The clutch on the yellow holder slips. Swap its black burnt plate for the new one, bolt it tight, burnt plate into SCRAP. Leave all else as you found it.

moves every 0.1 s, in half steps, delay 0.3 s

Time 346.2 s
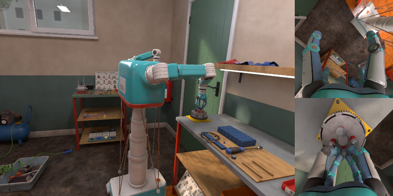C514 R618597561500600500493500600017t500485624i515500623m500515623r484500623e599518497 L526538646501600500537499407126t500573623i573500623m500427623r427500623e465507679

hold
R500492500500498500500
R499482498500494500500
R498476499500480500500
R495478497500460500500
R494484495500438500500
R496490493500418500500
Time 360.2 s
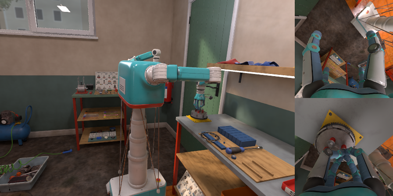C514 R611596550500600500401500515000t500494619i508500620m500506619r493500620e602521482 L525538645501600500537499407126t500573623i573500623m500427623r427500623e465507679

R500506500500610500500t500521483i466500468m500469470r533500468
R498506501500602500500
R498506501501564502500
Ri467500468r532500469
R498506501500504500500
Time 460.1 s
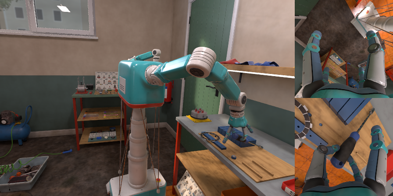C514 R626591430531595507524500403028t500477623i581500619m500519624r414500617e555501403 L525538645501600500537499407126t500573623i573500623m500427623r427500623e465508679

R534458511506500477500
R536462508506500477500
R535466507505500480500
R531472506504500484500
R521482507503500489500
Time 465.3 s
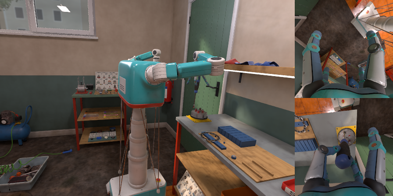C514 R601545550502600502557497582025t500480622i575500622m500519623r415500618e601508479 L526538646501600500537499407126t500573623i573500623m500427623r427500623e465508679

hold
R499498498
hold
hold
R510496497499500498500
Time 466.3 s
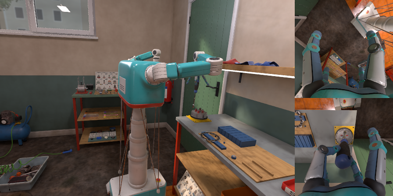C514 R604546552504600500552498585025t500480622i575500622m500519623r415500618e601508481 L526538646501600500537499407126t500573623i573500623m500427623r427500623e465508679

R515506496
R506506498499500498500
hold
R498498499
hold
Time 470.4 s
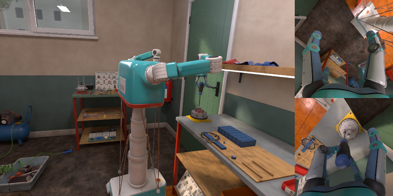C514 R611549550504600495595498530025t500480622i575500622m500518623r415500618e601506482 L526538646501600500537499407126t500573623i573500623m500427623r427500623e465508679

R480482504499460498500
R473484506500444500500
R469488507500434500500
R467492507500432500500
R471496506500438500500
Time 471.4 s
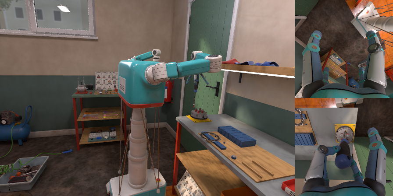C514 R602545553507600499552497585025t500480622i575500622m500518623r415500618e600504483 L526538646501600500537499407126t500573623i573500623m500427623r427500623e465508679

R533498520
R535500521
R537498521499500498500
R540498522
R535500519498500499500
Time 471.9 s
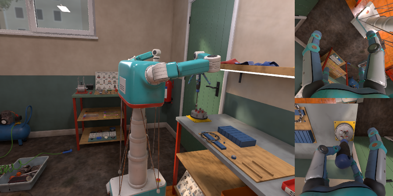C514 R609545557507600498552498585025t500480622i575500622m500518623r415500618e600505487 L526538646501600500537499407126t500573623i573500623m500427623r427500623e465508679

R527504515
R517504510
R508504506
R502502501
hold
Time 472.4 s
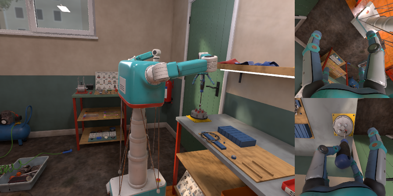C514 R618546562507600496552499585025t500480622i575500622m500518623r415500618e598505494 L526538646501600500537499407126t500573623i573500623m500427623r427500623e465508679

R498498499
hold
hold
hold
R498500501
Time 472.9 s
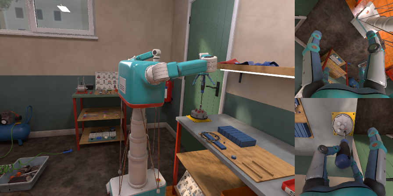C514 R618547562508600496552499585025t500480622i575500622m500518623r415500618e598506494 L526538646501600500537499407126t500573623i573500623m500427623r427500623e465508679

R499502502
R499506502
R498506501
R498508499
R498510499
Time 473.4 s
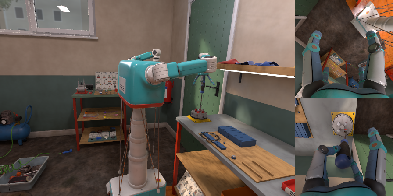C514 R618548562508600497552499585025t500480622i575500622m500518623r415500618e598506495 L526538646501600500537499407126t500573623i573500623m500427623r427500623e465508679

R499510498
hold
hold
R501510498500526500500
R503510497500552500500
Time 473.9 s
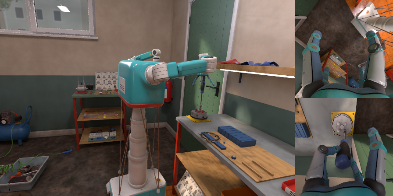C514 R618549562508600497552498585024t500480622i575500622m500518623r415500618e598506495 L525538645501600500537499407126t500573623i573500623m500427623r427500623e465508679

R501508498501562502500
R499508498501562502500
R499500498500562500500
R499498498499556498500
R499498498499536498500
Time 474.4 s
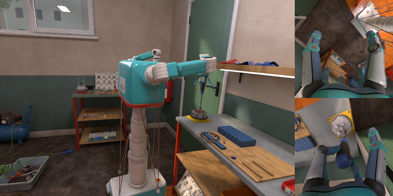C514 R619550562505600494583499556025t500480622i575500622m500518623r415500618e598507496 L526538646501600500537499407126t500573623i573500623m500427623r427500623e465508679

hold
hold
hold
R498498501500534500500
R498500499502566499500
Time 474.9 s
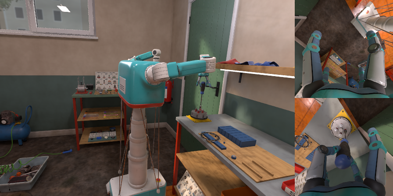C514 R619550562504600493595498533025t500480622i575500622m500518623r415500618e598506497 L526538646501600500537499407126t500573623i573500623m500427623r427500623e465508679

R498500499501576498500
R498500499501572498500
R498500499500546500500
R498500499500518500500
hold
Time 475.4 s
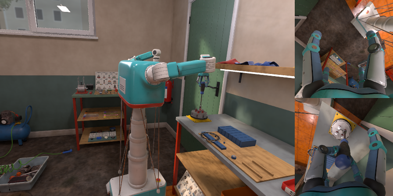C514 R618550562501600492599497483025t500480622i575500622m500518623r415500618e597506498 L526538645501600500537499407126t500573623i573500623m500427623r427500623e465508679

R499500498
R499500498500500500500
R500500500500478500500
R500498500500458500500
R500494500498470501500
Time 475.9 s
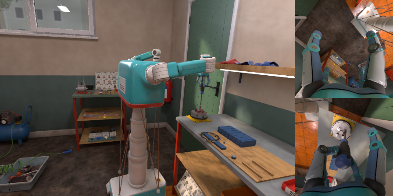C514 R618550562501600492598498481024t500480622i575500622m500518623r415500618e598506497 L526538646501600500537499407126t500573623i573500623m500427623r427500623e465508679

R500490500500490500500
R498490501
R498492499500500500500
hold
hold
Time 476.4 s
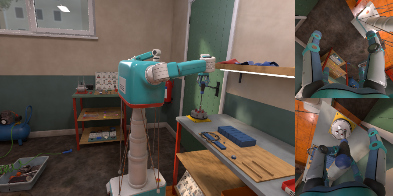C514 R618549562502600492600498498025t500480622i575500622m500518623r415500618e597506498 L526538646501600500537499407126t500573623i573500623m500427623r427500623e465508679

R498492499500498500500
R495486497500494500500
R490482495500486500500
R485482492500474500500
R478484488500462500500
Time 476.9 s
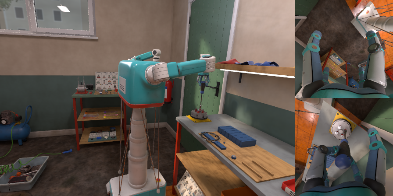C514 R618548562502600492600498500025t500480622i575500622m500518623r415500618e597505498 L526538646501600500537499407126t500573623i573500623m500427623r427500623e465508679

R471488485500450500500e504480476
R463492481500438500500e504476470
R458492479501430502500e506486469
R460494478499432502500
R463496481500438500500
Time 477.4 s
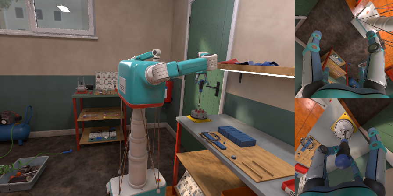C514 R610545558506600494588498547025t500480622i575500622m500518623r415500618e598501491 L526538646501600500537499407126t500573623i573500623m500427623r427500623e465508679

R468498484500444500500
R473496485500454500500
R483496490500474500500t500530480m500456457
hold
hold
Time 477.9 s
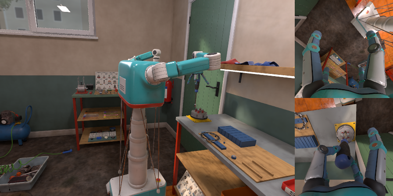C514 R602545554508600497555498583025t500480622i575500622m500518623r415500618e600501484 L526538646501600500537499407126t500573623i573500623m500427623r427500623e465508679

R513498501
R527498499
R537498498
R543498496
R545498497
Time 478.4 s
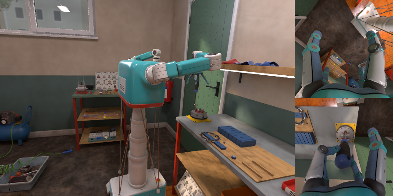C514 R605545553508600497552498585025t500480622i575500622m500518623r415500618e600502484 L526538646501600500537499407126t500573623i573500623m500427623r427500623e465508679

R545498497
R539500497500500500500
R531504499
R518506499
R508506500
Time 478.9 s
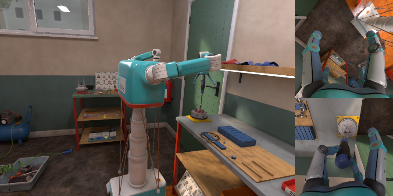C514 R618546553507600497553499585025t500480622i575500622m500518623r415500618e600503484 L526538646501600500537499407126t500573623i573500623m500427623r427500623e465508679

R502502499
hold
hold
R499500498
R499502496
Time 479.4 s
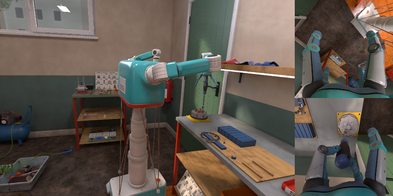C514 R620547553507600497552499585025t500480622i575500622m500518623r415500618e600504485 L526538646501600500537499407126t500573623i573500623m500427623r427500623e465508679

R497506497
R498506499
R498508499
R499510498
R499510498
hold
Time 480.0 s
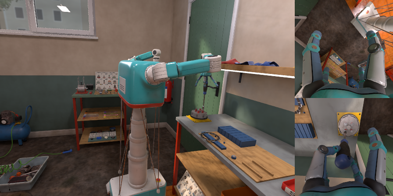C514 R620548552508600497552498585025t500480622i575500622m500518623r415500618e600505484 L525538645501600500537499407126t500573623i573500623m500427623r427500623e465508679

hold
R500510500498526501500
R502510499499552502500
R502510499499560502500
R500510500500560500500
R500502500500562500500
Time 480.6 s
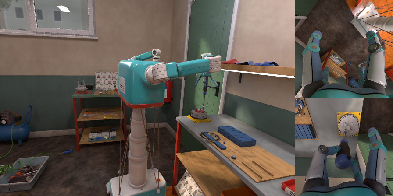C514 R620549552507600496563498577024t500480622i575500622m500518623r415500618e600505485 L525538645501600500537499407126t500573623i573500623m500427623r427500623e465508679

R498498499500558500500
R498498499500538500500
R500498500
hold
hold
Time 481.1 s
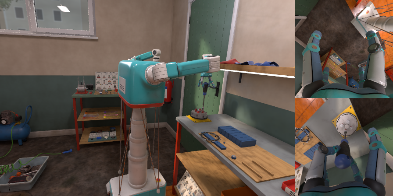C514 R620550552503600493594500533025t500480622i575500622m500518623r415500618e600505487 L526538646501600500537499407126t500573623i573500623m500427623r427500623e465508679

R498500499499526498500
R498500499501552498500
R498500499501560498500
R498500499500558500500
R498500499500538500500
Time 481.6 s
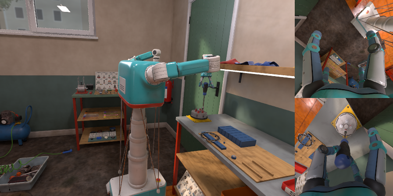C514 R620550552503600492598499521025t500480622i575500622m500518623r415500618e600505487 L526538645501600500537499407126t500573623i573500623m500427623r427500623e465508679

hold
hold
R500500500500478500500
R500500500500458500500
R500494500500470500500
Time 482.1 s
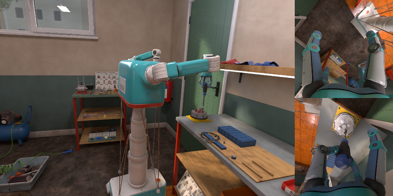C514 R620550552501600492599498490025t500480622i575500622m500518623r415500618e600505487 L526538646501600500537499407126t500573623i573500623m500427623r427500623e465508679

R499490498500490500500
R498490501500498500500
hold
hold
hold
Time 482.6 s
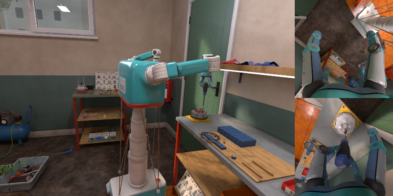C514 R620549552502600492599499511025t500480622i575500622m500518623r415500618e600504487 L526538646501600500537499407126t500573623i573500623m500427623r427500623e465508679

R498490499
R496484499500496500500
R489482499500488500500
R484484501500478500500
R475484501500468500500
R467486501500456500500
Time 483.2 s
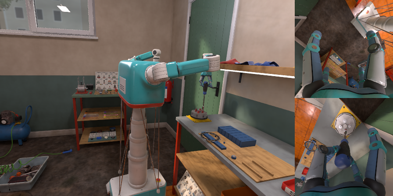C514 R619547552502600493599499515025t500480623i575500622m500518623r415500618e600503487 L526538646501600500537499407126t500573623i573500623m500427623r427500623e465508679

R461490501500446500500
R456494500500440500500
R454496501500440500500
R457498502500442500500
R463498500500450500500
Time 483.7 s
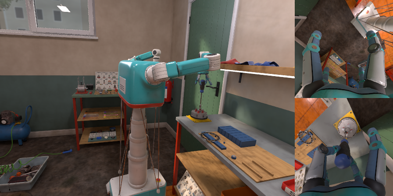C514 R610545553505600494582499557025t500480623i575500622m500518623r415500618e600502485 L526538646501600500537499407126t500573623i573500623m500427623r427500623e465508679

R471496500501460502500
R483496499499476502500
R494496500
R498496501500500500500
hold
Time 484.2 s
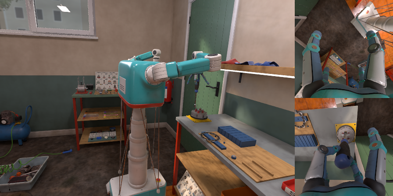C514 R602545553507600497553499585025t500480623i575500622m500518623r415500618e600503484 L526538645501600500537499407126t500573623i573500623m500427623r427500623e465508679

hold
R506498507
R515498515
R519500522
R521500523498500501500
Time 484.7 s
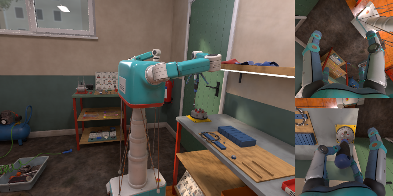C514 R602545553507600497552499585025t500480623i575500622m500518623r415500618e600503485 L526538645501600500537499407126t500573623i573500623m500427623r427500623e465508679

R518500520
R515502515
R509506510
R504506505
R501502502
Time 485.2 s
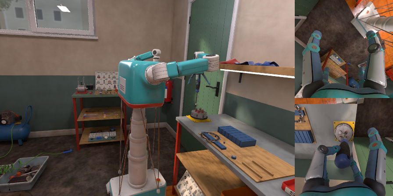C514 R608546559506600496552501585025t500480623i575500622m500518623r415500618e599504491 L526538646501600500537499407126t500573623i573500623m500427623r427500623e465508679

Rt500531479m500457459
hold
hold
R497500497
R496504495
R499506496
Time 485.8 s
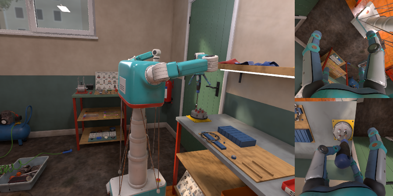C514 R609547560506600496552500585025t500480622i575500622m500518623r415500618e599504492 L526538646501600500537499407126t500573623i573500623m500427623r427500623e465508679

R499506498
R498508501
R500510500
hold
hold
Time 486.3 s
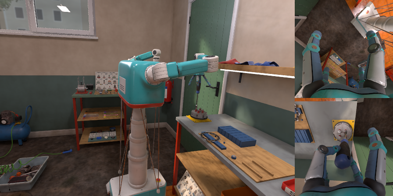C514 R609548560506600496552500585025t500480622i575500622m500518623r415500618e599505491 L525538645501600500537499407126t500573623i573500623m500427623r427500623e465508679

R499510498
hold
R499508498498504501500
R499508498498526501500
R500510500500550500500
R500508500500560500500
R500498500500560500500
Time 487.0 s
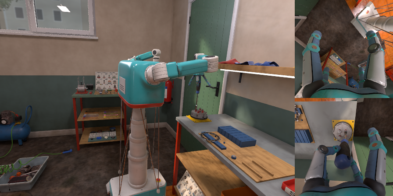C514 R609549560506600495556500583025t500480622i575500622m500518623r415500618e599505491 L525538645501600500537499407126t500573623i573500623m500427623r427500623e465508679

R499498498500560500500
R499498498500558500500
R499498498500536500500
hold
R498498499500504500500
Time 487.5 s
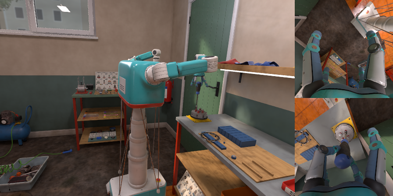C514 R609550560503600493591501542025t500480623i575500622m500518623r415500618e599505493 L525538646501600500537499407126t500573623i573500623m500427623r427500623e465508679

hold
R500498500
hold
hold
R499498498500528500500
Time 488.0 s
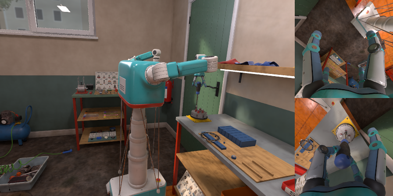C514 R609550560502600493594501533025t500480623i575500622m500518623r415500618e599505493 L526538646501600500537499407126t500573623i573500623m500427623r427500623e465508679

R499500498500552500500
R499500498500560500500
R499500498499558498500
R499500498499538498500
hold
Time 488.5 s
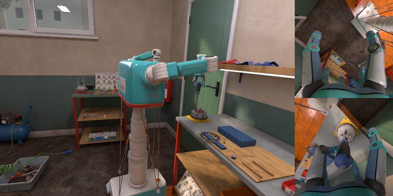C514 R609550560499600492600501499025t500480623i575500622m500518623r415500618e599505493 L526538646501600500537499407126t500573623i573500623m500427623r427500623e465508679

hold
R500500500500478500500
R498498501500456500500
R498494499500468500500
R498490499500488500500
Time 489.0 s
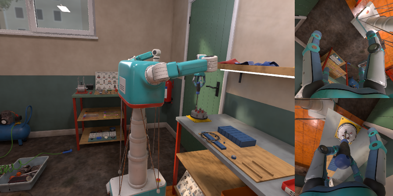C514 R609550560500600492600500502025t500480622i575500622m500518623r415500618e599505493 L526538646501600500537499407126t500573623i573500623m500427623r427500623e465508679

hold
hold
hold
hold
hold
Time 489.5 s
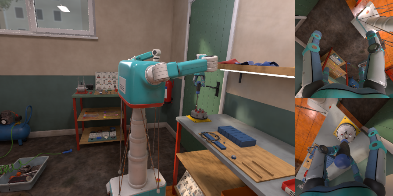C514 R609549560500600492599500512025t500480623i575500622m500518623r415500618e599505493 L526538646501600500537499407126t500573623i573500623m500427623r427500623e465508679

R499488498500502500500
R500482494
R503480480501504498500
R503482468503508495500
R509482452502514493500e506482448
R511486437504518493500
R514490425504520491500
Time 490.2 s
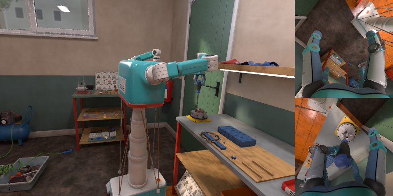C514 R610546557502600493600499509025t500480623i575500622m500518623r415500618e599503489 L526538646501600500537499407126t500573623i573500623m500427623r427500623e465508679

R518496418504522491500
R519500415505522490500
R519502413505520490500
R521502413506520492500
R521504413506520492500
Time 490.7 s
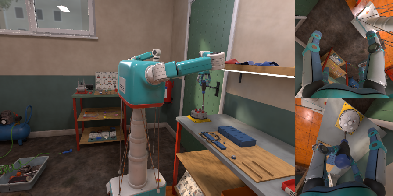C514 R614545538509600496599491490025t500480623i575500622m500518623r415500618e600501467 L526538646501600500537499407126t500573623i573500623m500427623r427500623e465508679

R521504415504520491500
R521504415504518493500
R519506415506518492500
R521506415508520491500
R521506415508520491500
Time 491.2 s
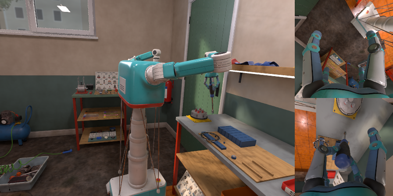C514 R621547511517598498594483469025t500480623i575500622m500518623r415500618e594502443 L526538646501600500537499407126t500573623i573500623m500427623r427500623e465508679

R521506415508520491500
R521506415508520491500
R521506415508518491500e443490439
R521508413508520491500e443488448
R519510415508522491500
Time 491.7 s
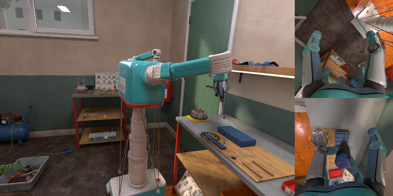C514 R626549490525597502585479452025t500480623i575500622m500518623r415500618e581502422 L526538646501600500537499407126t500573623i573500623m500427623r427500623e465508679

R517514416512524490500
R517516414514526490500
R512520413518530489500
R509524416519532486500
R507528417521534486500
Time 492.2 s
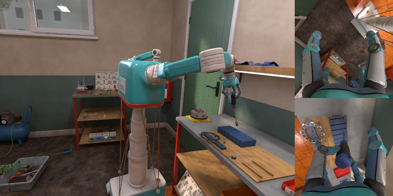C514 R633554464534594505570478432025t500480623i575500622m500518623r415500618e565500409 L526538645501600500537499407126t500573623i573500623m500427623r427500623e465508679

R506532419523534487500
R504540428524534489500
R503548437522532490500
R502552449520526490500
R500552463516520491500
